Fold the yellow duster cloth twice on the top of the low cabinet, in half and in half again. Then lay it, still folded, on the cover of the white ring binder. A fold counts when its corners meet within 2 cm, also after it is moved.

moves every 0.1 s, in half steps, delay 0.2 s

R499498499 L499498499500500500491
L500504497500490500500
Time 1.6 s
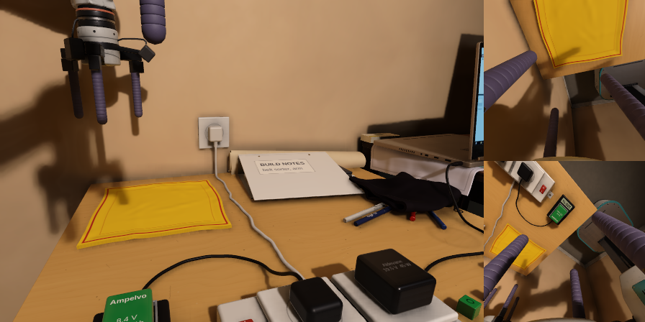C515 R472495291500600500532500405116e456411196 L431520389500600500531500405116e405402311

L500514494500476500485
L502520493500468500500
R499498496 L500522494500466500491
L500522494501466499500
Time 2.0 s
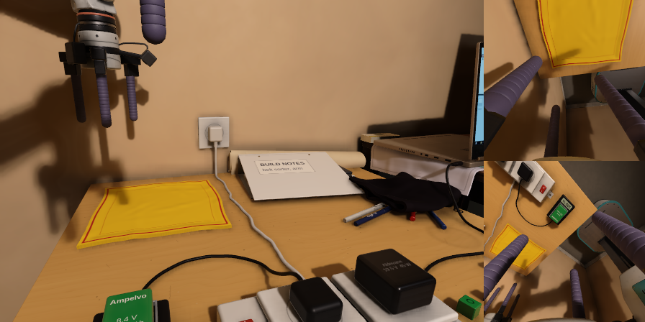C515 R472495292500600500532500405116e456411196 L432523388500600500546500411098e408403311

L499522496501466499490
L499520496500466500500e528522501
L500522497500466500491
L499522499500466500500
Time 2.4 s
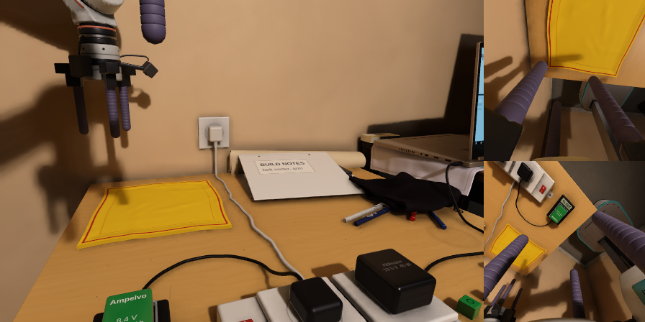C515 R472495291500600500532500405116e456411196 L432528388500600500565500424078e411405311

L497522500500466500491
L497520500500466500500
L497520500500466500494
L496524501501466499500
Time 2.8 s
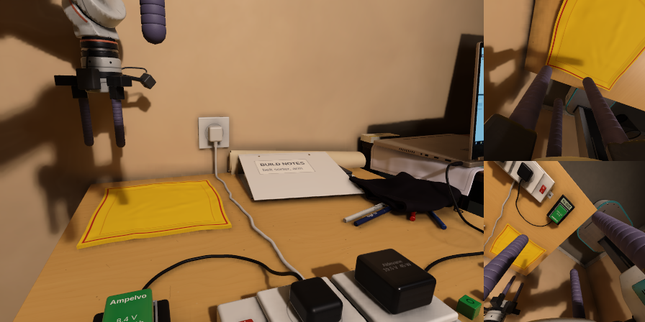C515 R472495291500600500532500405116e456411196 L432534388500600500582500443060e416409311

L491530502500466500493e524524508
L488530505500464500500
L488532508500466500494
L485532511500466500500
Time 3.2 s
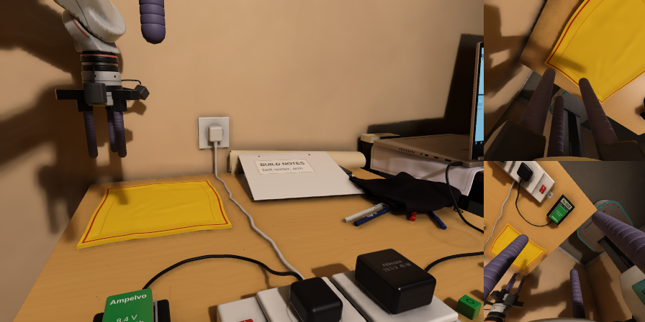C515 R472495291500600500532500405116e456411196 L430540389500600500595500467047e420413313

L484532512501466499493
L484530515503466500500
L482530516500466500500
L485522514500476500500e513524520
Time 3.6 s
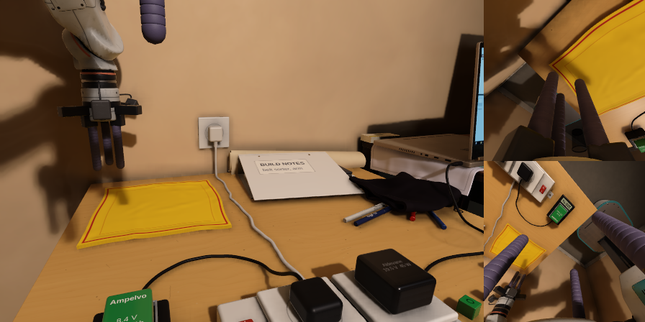C515 R472495291500600500532500405116e456411196 L427548392500600500600500497034e423419318

hold
L499498499501498499500
hold
hold
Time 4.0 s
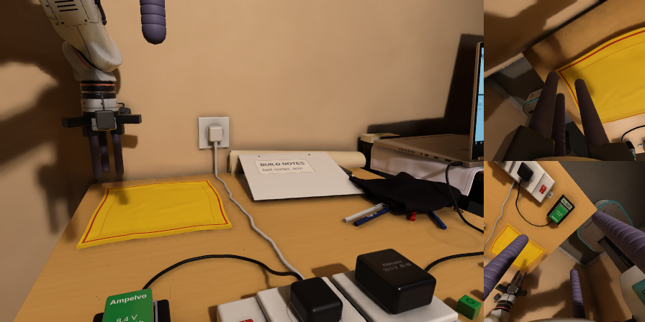C515 R472495291500600500532500405116e456411196 L425552394500600500600500508034e425422321

hold
hold
L499496496
hold
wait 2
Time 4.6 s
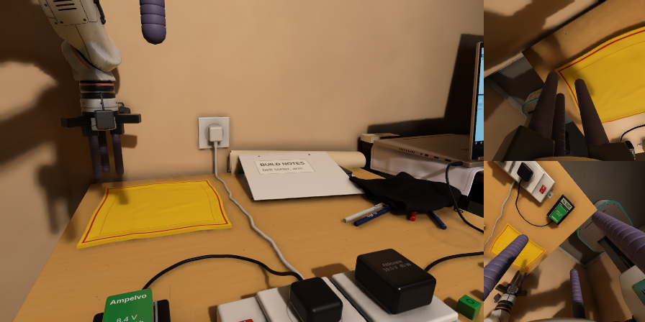C515 R472495291500600500532500405116e456411196 L425551394501600500600499508034e424421321

L500524497
L499548496
L500548497500498500500
L500534497500498500492
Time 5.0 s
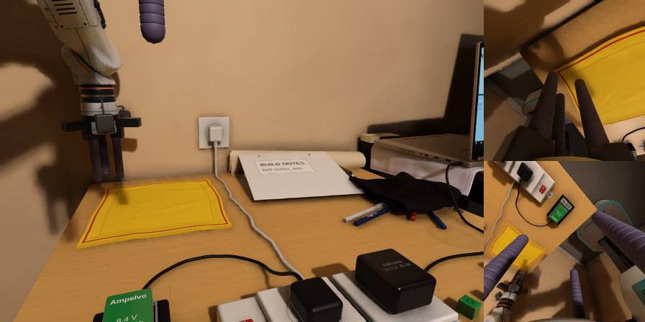C515 R472495291500600500532500405116e456411196 L425557394500600500600500508034e425424324

L500516494
L503502492500500500484
L505502490
L505502490501502501491
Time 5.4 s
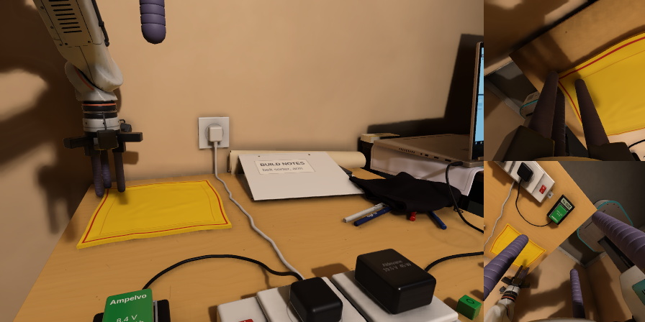C515 R472495291500600500532500405116e456411196 L426561393500600500600500509019e426426325

L505502490e512508489
L503502489500500500500e510508493
Le506506497
hold
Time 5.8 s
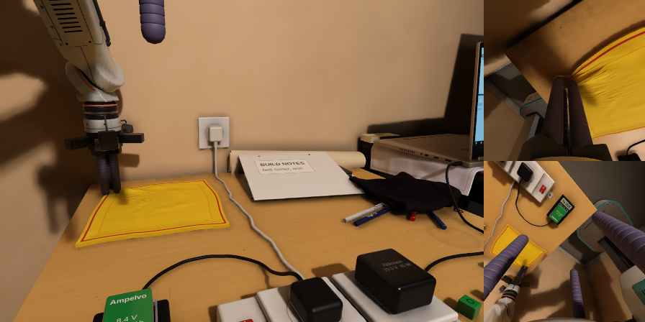C515 R472495291500600500532500405116e456411196 L427561392500600501600500508010e427426324

hold
Le488494514
Le473484527
Le469482531
Le469484531
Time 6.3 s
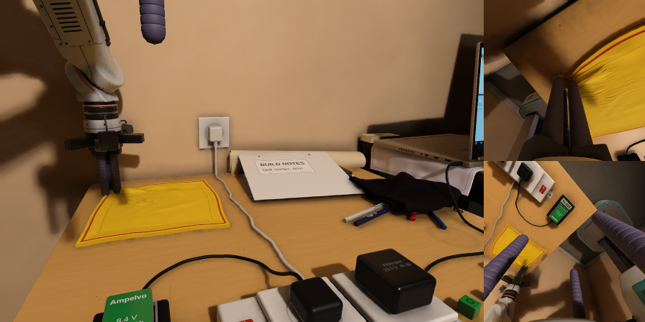C515 R472495291500600500532500405116e456411196 L427561391500600500600500508010e424424326

Le468486530
Le468488530
Le469490528
Le469492528
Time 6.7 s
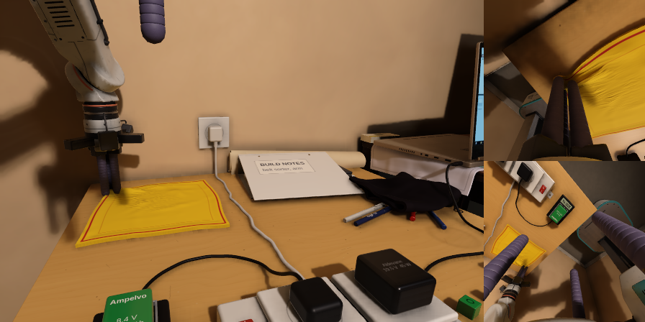C515 R472495291500600500532500405116e456411196 L427561391500600500600500508010e418420330

Le471494527
Le472496529
Le473496527
Le472498526
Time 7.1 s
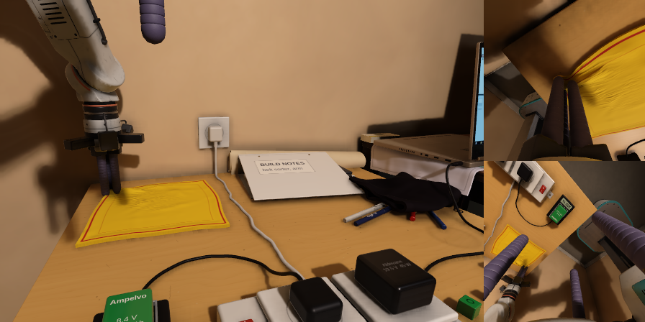C515 R472495291500600500532500405116e456411196 L427562391500600500600500508010e411417336

Le472500526
Le474502524
Le474502524
Le474502524
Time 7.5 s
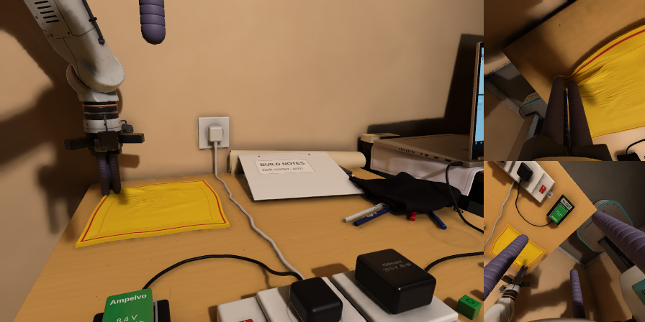C515 R472495291500600500532500405116e456411196 L427561391500600500600500508010e402416342

Le475504526
L499502496500500500495e475504523
L499502496500500500495e485506516
L499502496500500500495
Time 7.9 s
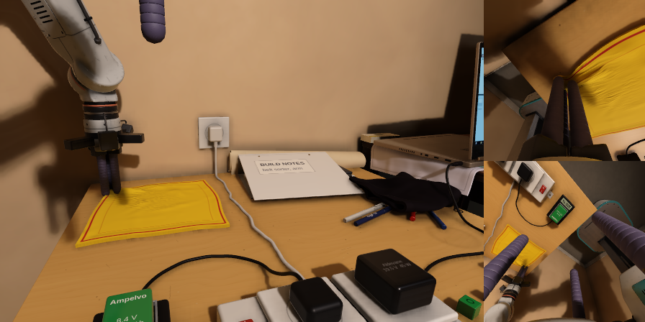C515 R472495291500600500532500405116e456411196 L427562391500600500600500508010e396415347

L499502496
hold
hold
L499500496
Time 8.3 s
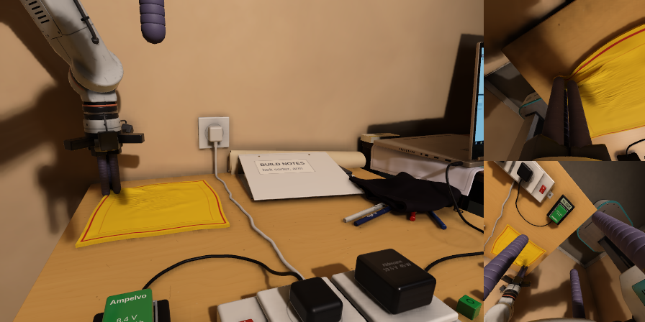C515 R472495291500600500532500405116e456411196 L427562391500600501600500508009e395415348

L504486480506510503500
L507468461515520508500
L514462441521522508500
L520468424518520508500
L520470422515516508500
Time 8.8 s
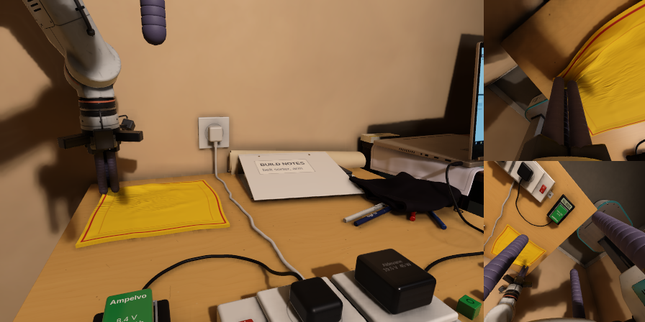C515 R472495291500600500532500405116e456411196 L429557384497599510600503497009e401409335

L520464424514514506500
L520470424511512506500
L520482422511510506500
L519500426507506505500e527504426
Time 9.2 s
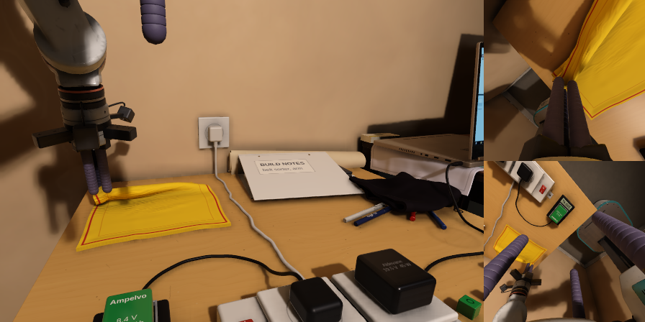C515 R472495291500600500532500405116e456411196 L434550367494597522599509486009e409404310

L517514433506504503500e526512449
L510516458e520512471
L503506483
hold
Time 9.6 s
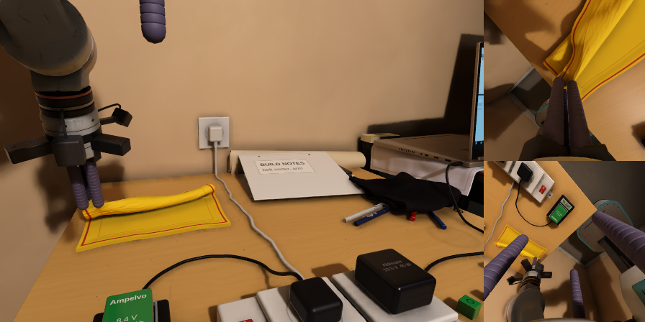C515 R472495291500600500532500405116e456411196 L438552353492596527598513483009e414405296

hold
hold
hold
hold
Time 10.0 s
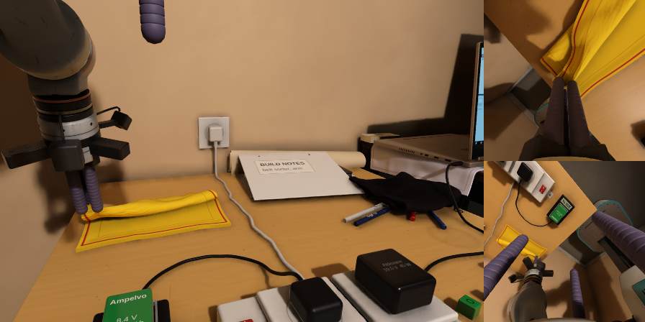C515 R472495291500600500532500405116e456411196 L438552353492596526598512483009e414405297

L505508485503500500500
L511516468504500502500
L513518464504500502500
L511514468503500500511
L507508478
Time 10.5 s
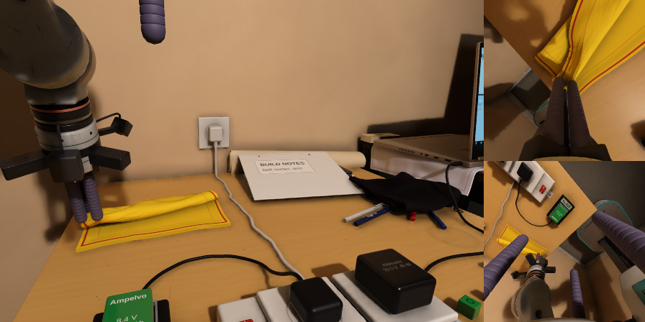C515 R472495291500600500532500405116e456411196 L440555348491595529598514484009e418408290

L503500489501500499521
L502494493
L500486494497498500503
L501464499490490495500
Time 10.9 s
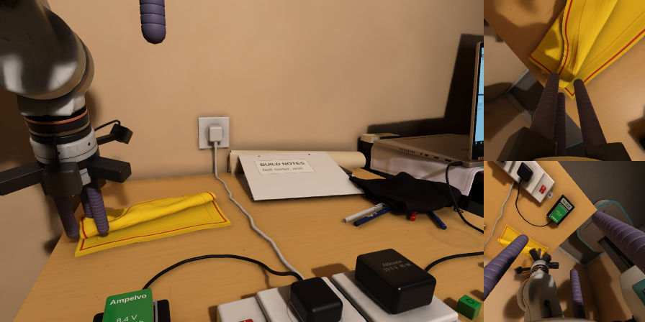C515 R472495291500600500532500405116e456411196 L441556345492595530598514484030e419409287

L505442506483484494500
R497498500 L508448517480492494500
L516466529482506495500
L529478546486518499500
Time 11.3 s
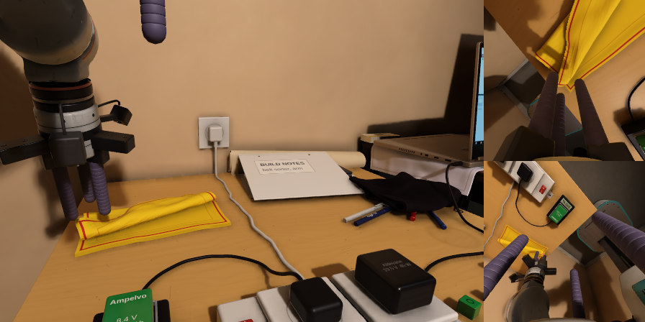C515 R472495291500600500532500405116e456411196 L443547346494598519599508490033e409401297

L544482560489526500500
L551488567489528500500
L554492570490526498500
L554494570487522498500
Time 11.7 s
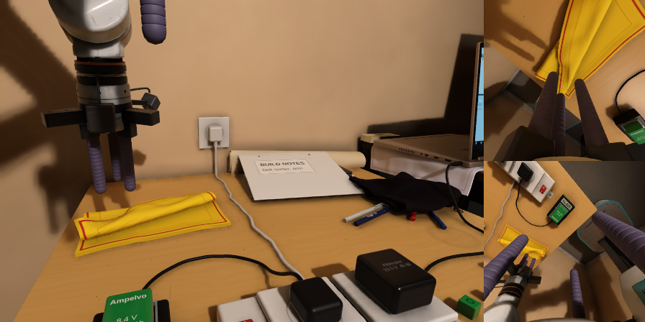C515 R472495291500600500532500405116e456411196 L450543357496599511597506475033e404401311

L552498569483518497503
L550508566479510495500
L546520561479502495500
L542528557479500495500
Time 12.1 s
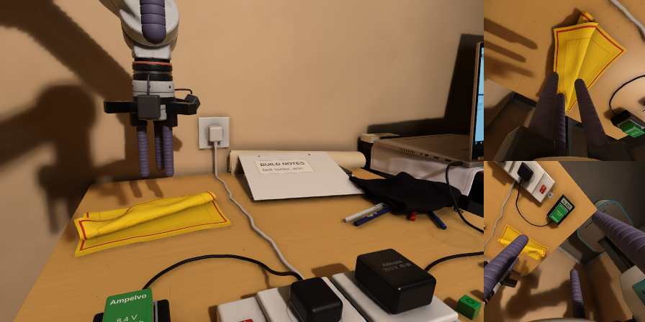C515 R472495291500600500532500405116e456411196 L462543373499600499591501459033e403409332

L536528548482500495500
L520516531489498497500
hold
hold
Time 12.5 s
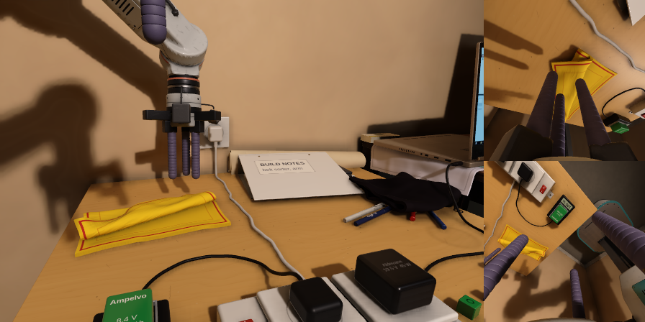C515 R472495292500600500532500405116e456411196 L471550386501598483591492460036e405427352

hold
hold
hold
L494528500500490500500
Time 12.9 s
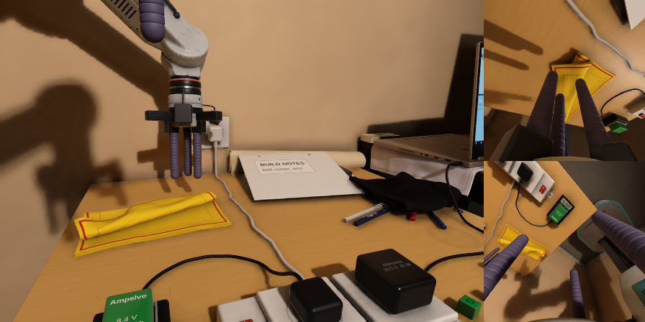C515 R472495291500600500532500405116e456411196 L471549385502599483591492460036e404426352

L489554500500480500500e511530517
L490556501500484500500
L497538500501492499492
L500518494
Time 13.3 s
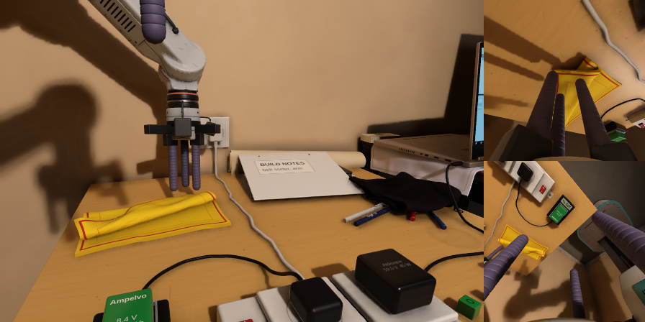C515 R472495292500600500532500405116e456411196 L469559386503598483595492469036e406431354

L500502489501500499484
L500496489
L500498492500500500491
L502498490
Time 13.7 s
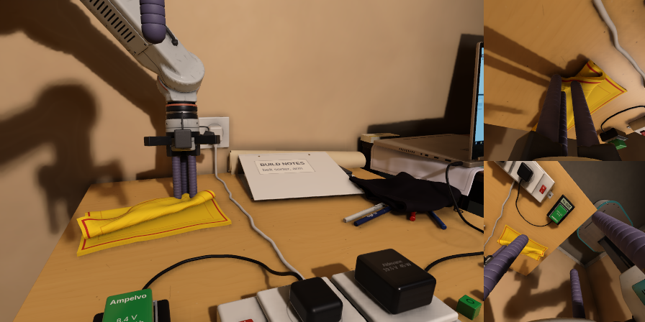C515 R472495291500600500532500405116e456411196 L470561384504599483595491470020e407431354

L499496490500500500495
L499496490
L499498493
hold
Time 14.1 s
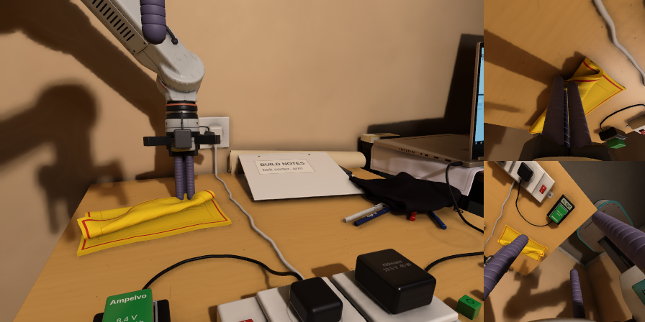C515 R472495292500600500532500405116e456411196 L470561383504598483595491470009e407431354

L500498497
L500498497500500500495
hold
hold
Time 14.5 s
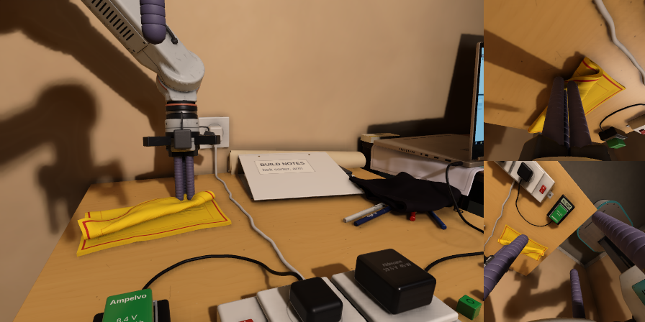C515 R472495291500600500532500405116e456411196 L470561382504598483595491470009e407430353

L499498499
L500494497503498500500
L506474489511492498500
L513452482520486498500
L514444479520478504500
L512454478517474509500
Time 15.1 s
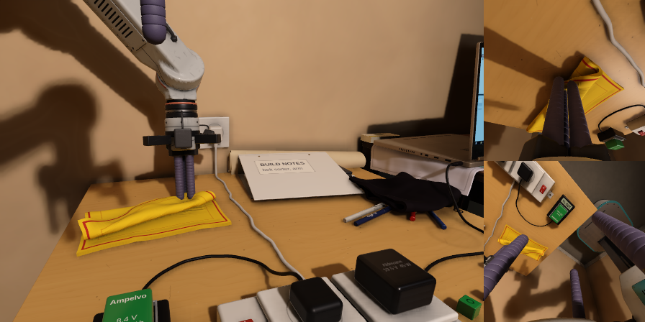C515 R472495292500600500532500405116e456411196 L471557381506599488596492474009e408424347

L514464476512472510500
L514470474511470512500
L518474470508468509500
L521478464508468506500
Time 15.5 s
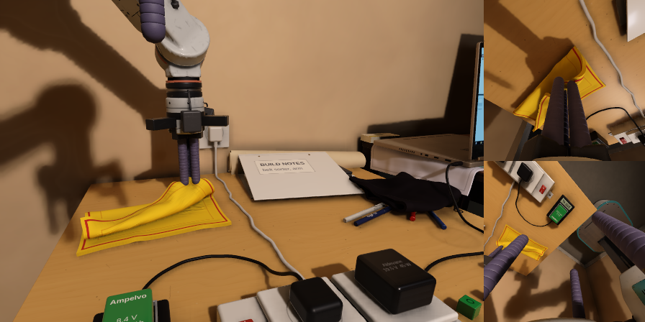C515 R472495291500600500532500405116e456411196 L475548376500600501600500493009e416418330

L523484460507468505500
L524492461508468503500
L524512467511470506500
L522528471511472506500
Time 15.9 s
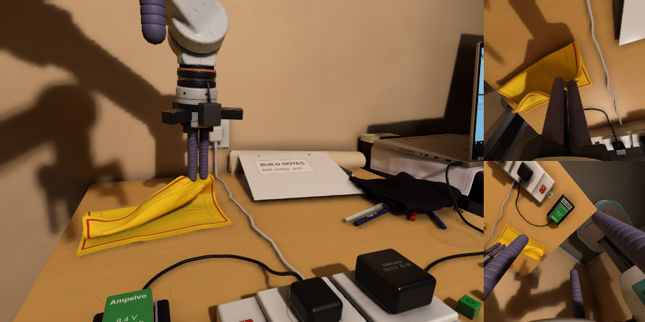C515 R472495291500600500532500405116e456411196 L479544369495600506598504518009e423418317

L515522481508484503500
L505506493
hold
hold
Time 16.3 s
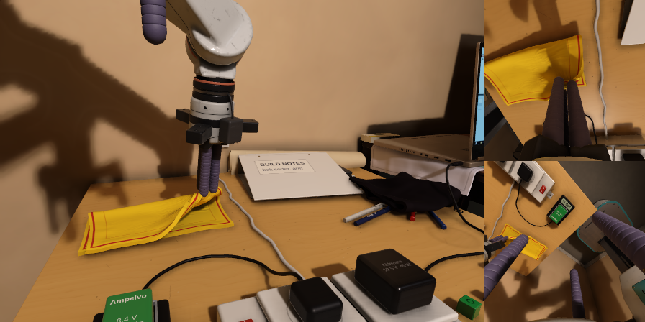C515 R472495291500600500532500405116e456411196 L484549364490599512594506534009e430423309

L499496499500500500500
hold
hold
L499498499
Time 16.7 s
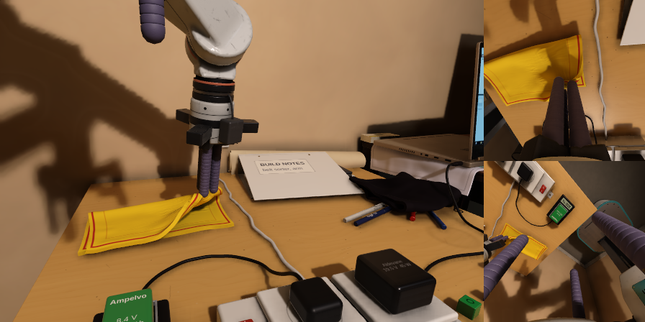C515 R472495291500600500532500405116e456411196 L483549364490599512594506534009e430423309

L499506499503500503500
L500520497508502506500
L500530494511502509500
L500530494511502509500
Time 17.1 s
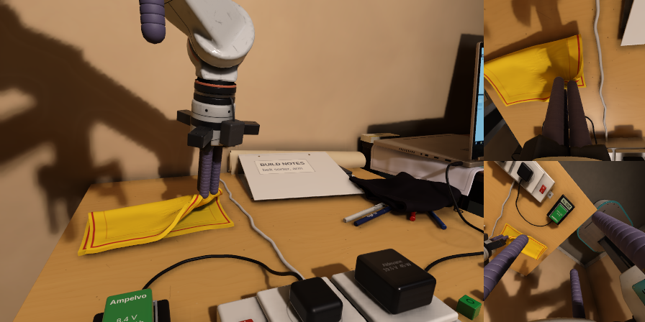C515 R472495291500600500532500405116e456411196 L483550364488598513594507534009e430424309

L500520494508502506511
L503508494
L503496494500502500519
L502490496
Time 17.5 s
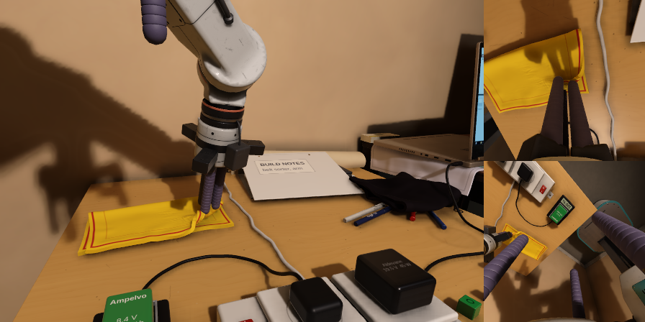C515 R472495291500600500532500405116e456411196 L484556363483597520594510533020e436430303

L506472492500500500504
L513442482500502500500
L509436481499510499500
L492456488494524497500
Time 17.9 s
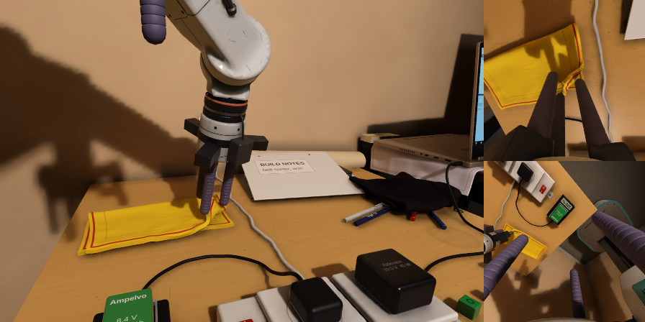C515 R472495292500600500532500405116e456411196 L486552362483597520594510532034e435429303

L470478497492534497500
L453486500492536497500
L439488496493536495503
L431488493493536495500
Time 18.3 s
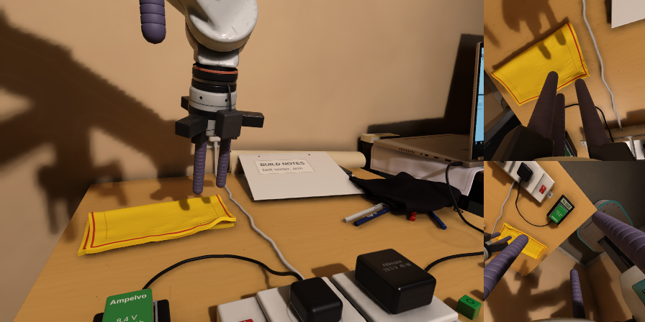C515 R472495291500600500532500405116e456411196 L481543360490598518599508509034e426417304

L424490491492536497503
L423492490492536497500
L426496484492536497500
L429498479492536497500e432470547
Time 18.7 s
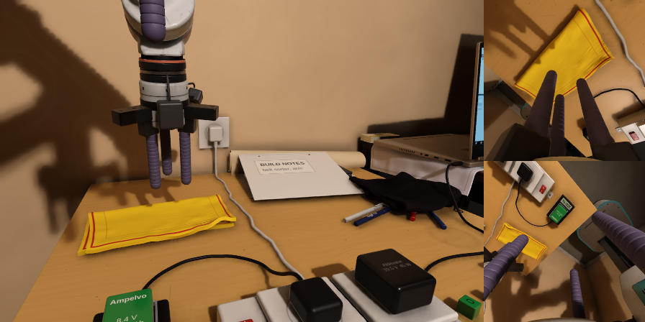C515 R472495291500600500532500405116e456411196 L465542359498599514598505481039e412406310

L429506473492534497500
L423520467492534497500
L423532467493534498500
L426542467493532498500
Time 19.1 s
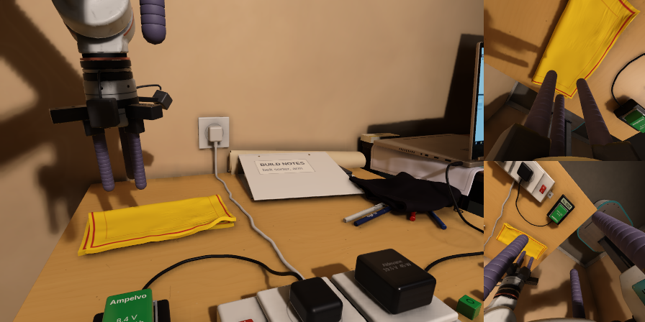C515 R472495292500600500532500405116e456411196 L451543354504600508591500458039e400401318

L444534475494524497500
L475514488
hold
hold
